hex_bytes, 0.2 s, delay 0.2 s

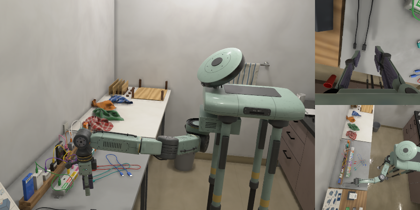R -275 800 1204, 6 100 2, -17 -1 99, 40. Base. Camera 1734, 1 31 95, 100 -4 0

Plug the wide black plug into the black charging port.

7FA7F88118027EE7FCAB9800800800
